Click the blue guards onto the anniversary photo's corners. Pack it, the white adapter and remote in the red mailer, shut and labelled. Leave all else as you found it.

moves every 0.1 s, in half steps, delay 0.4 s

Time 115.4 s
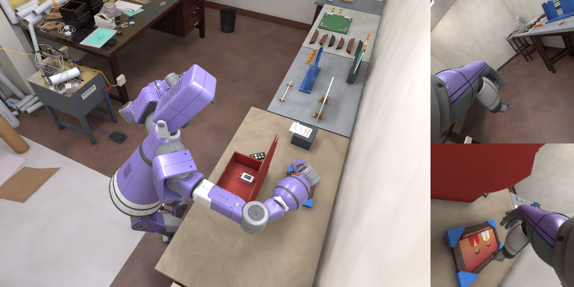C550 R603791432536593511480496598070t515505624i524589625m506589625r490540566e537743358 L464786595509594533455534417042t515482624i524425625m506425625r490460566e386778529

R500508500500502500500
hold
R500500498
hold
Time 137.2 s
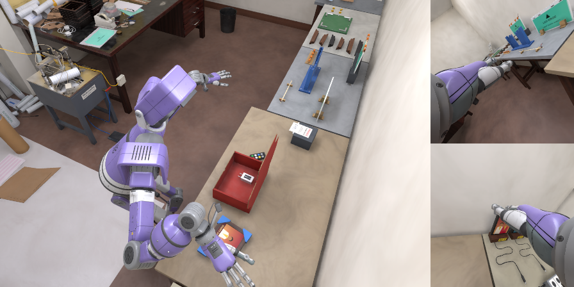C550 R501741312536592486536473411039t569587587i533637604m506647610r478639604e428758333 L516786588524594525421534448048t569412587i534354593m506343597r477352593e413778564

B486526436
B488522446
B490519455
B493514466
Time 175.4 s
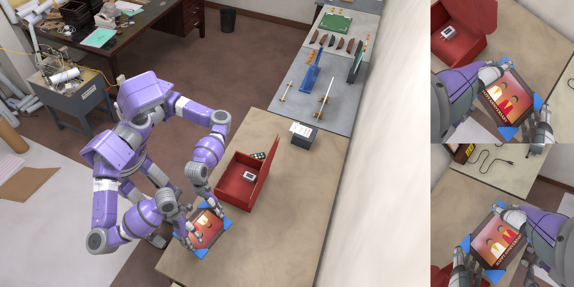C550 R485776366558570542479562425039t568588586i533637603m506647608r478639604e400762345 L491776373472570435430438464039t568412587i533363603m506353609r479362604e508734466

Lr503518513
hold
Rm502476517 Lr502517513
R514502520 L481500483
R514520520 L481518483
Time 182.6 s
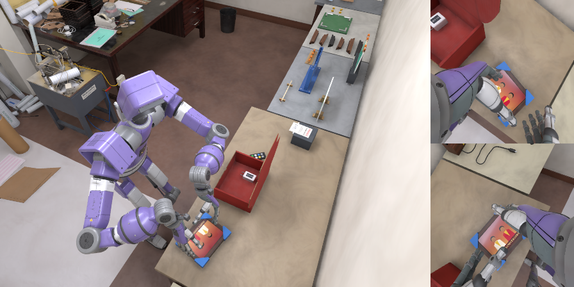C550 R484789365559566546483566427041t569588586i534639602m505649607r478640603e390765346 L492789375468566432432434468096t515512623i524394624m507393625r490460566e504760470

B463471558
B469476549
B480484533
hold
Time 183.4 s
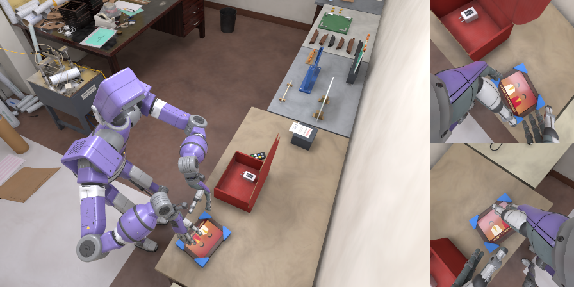C550 R479788377549566557499566425041t569588586i534639602m505649607r478640603e393765339 L485788389483566427440435454096t515512623i524394624m507393625r490460566e478760484

hold
hold
L514482512500502498500t500499501i500501501m500502500
L529464528501502496500t500494501i500507501m500507500
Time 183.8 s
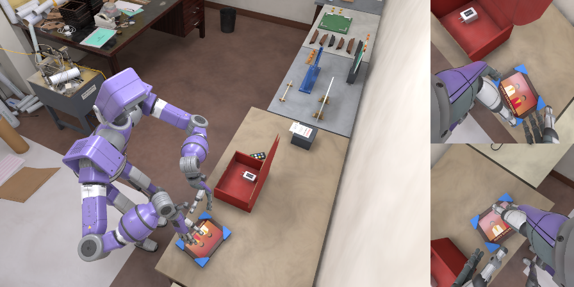C550 R480789377549566557499566425041t569588586i534639602m505649607r478640603e393765340 L486788389483566427440435454096t515512623i524394624m507393625r490460566e479760484

L551458548512500490500t500488501i500512501m500512500
L567466562524500484500t500486501i500513500m500512500
L579474570531498480500i500511500m500512500
L581484571531498480500i500511500m500512500e517452526
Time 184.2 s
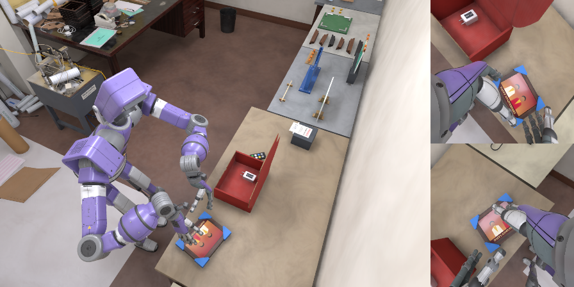C550 R480789377549566557499566425041t569588586i534639602m505649607r478640603e393765340 L489785392483567428438436455096t515511623i524398625m507396625r490460566e480758486

L584490575531496480500t500497498i500505500m500511500e513456530
L584496577529496481500t500492500i500505500m500505500e509466531
L580504578527492479500t500495500m500503500e507476529
L580512578527488477500t500495500
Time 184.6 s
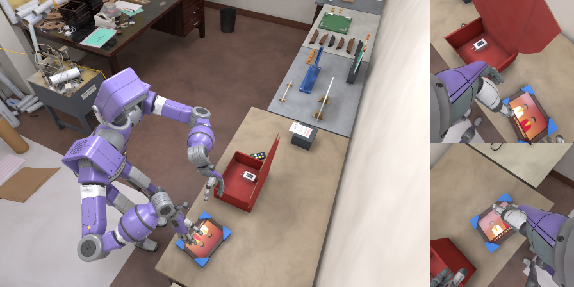C550 R480789377549566557499566425041t569588586i534639602m505649607r478640603e393765340 L504780406493581441432453444068t515496625i524414626m507412625r490460566e484749491

L578518578527486479500t500498500i500501500m500502500
L576520574527484481500t500489499i500506499m500506498r500500498
L576532576531480480500t500498500i500501500m500501500r499500500
L571538573533476482500t500501500i500499500m500498500e498500490
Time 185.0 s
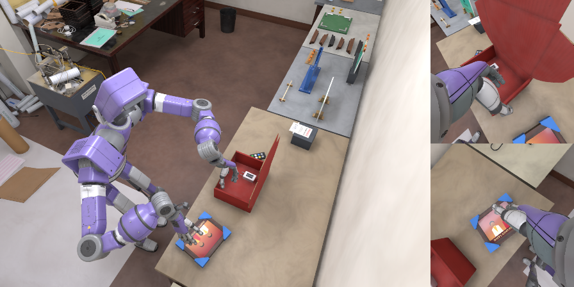C550 R480789377549566557498566425041t569588586i534639602m505649607r478640603e393765340 L524781424510591461430478432056t515489624i524418626m507418626r490460566e486743498

L562548568536472484500r500500501e497506472
L553554562536472484500e494516463
L536556545526480487500e493524469
L523546527513490494500
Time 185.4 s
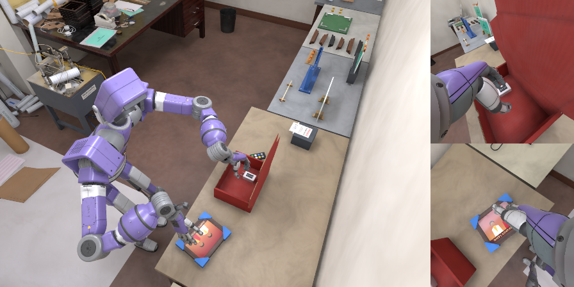C550 R480789377549566557499566425041t569588586i534639602m505649607r478640603e393765340 L540788441526595484440503420051t515486624i524420625m507419625r490460566e486743499

L510528512
hold
hold
hold
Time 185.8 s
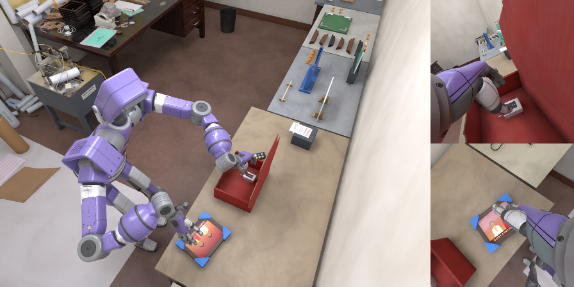C550 R480789377549566557498566425041t569588586i534639602m505649607r478640603e393765340 L547798450533594503451519415054t515488624i524419625m507418625r490460566e484747493

hold
L500524500
L500550500
L498566498
L500562498498500498500
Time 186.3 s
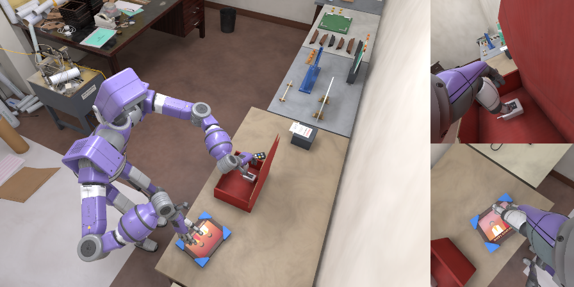C550 R480789377549566557499566425041t569588586i534639602m505649607r478640603e393765340 L547798450533594502451519415054t515488624i524419625m507418625r490460566e484747493

L500556500
L500544500
L500526498
hold
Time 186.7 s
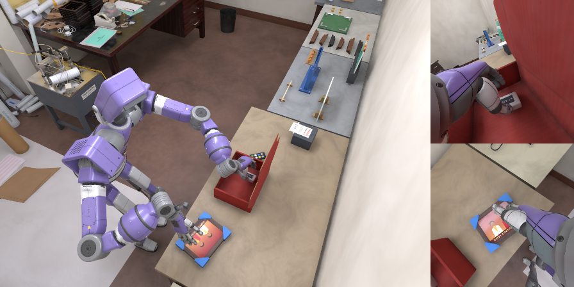C550 R480789377549566557498566425041t569588586i534639602m505649607r478640603e393765340 L547811450533594502451519415054t515488624i524419625m507418625r490460566e483754491

hold
Lt500497500i500503500m500503500
Lt500494500i500505500m500505500
Li500505500
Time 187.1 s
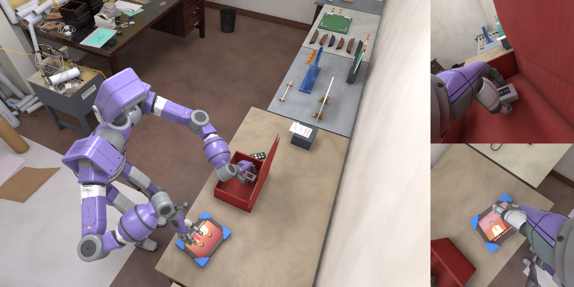C550 R480789377549566557499566425041t569588586i534639602m505649607r478640603e393765340 L547815449533594501451519415053t515487624i524419625m507418625r490460566e481757490

L500502502i500505500m500505500
Lt500496500i500505500m500505500
Lt499496500i500505500m500505500
Lt499496500i500505500m500505500
Lt499501500i500499500m500505500
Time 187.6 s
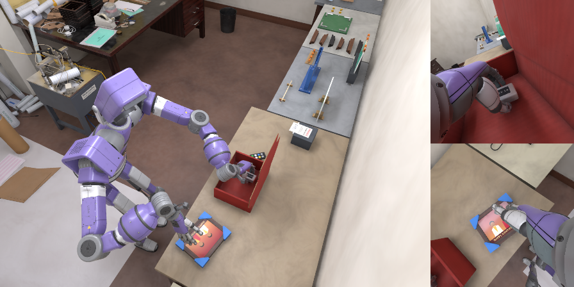C550 R480789377549566557499566425041t569588586i534639602m505649607r478640603e393765340 L547816449533594501451518415043t516482624i524424625m507424625r490460566e481757490

Lt500497500i500502500m500501500
Lt500491498i499504499m500502499r500500498
Lt501484497i499507499m499505498r500500497
Lm499506498r500500497
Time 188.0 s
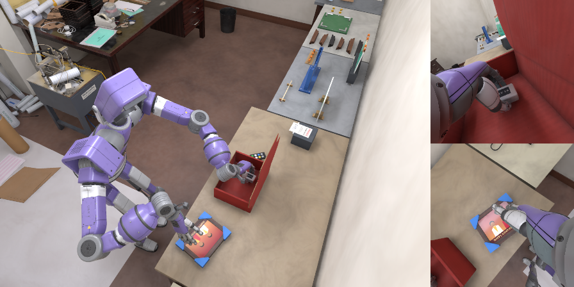C550 R480789377549566557499566425041t569588586i534639602m505649607r478640603e393765340 L547816450533594501451519415038t516481625i524428626m507428626r490460566e481757490

L500496500t501485497i499508498m500507498r500500497
L500474500r500500497e507480503
L500446500r500500497e512466510
L500418500i500508499r500500497e515454516
L500408500
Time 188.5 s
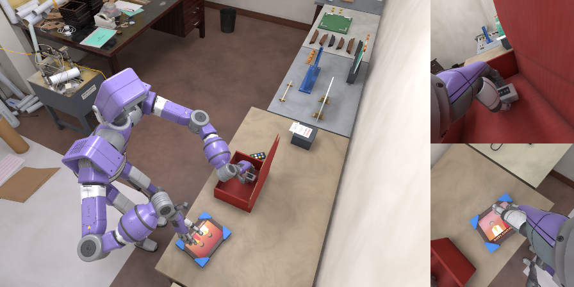C550 R480789377549566557499566425041t569588586i534639602m505649607r478640603e393765340 L547816450533594502451519415036t516479624i523428625m506429625r490460563e481757490

L502412502r500499497
L500438500
L500466500
Lm499507498r500499499
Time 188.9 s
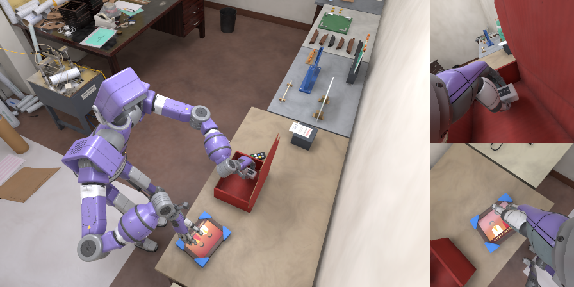C550 R480789377549566557499566425041t569588586i534639602m505649607r478640603e393765340 L547799450534594501451519415036t515480624i524429626m507429625r490460559e484749493

hold
hold
L505484517r500499499
L511468539
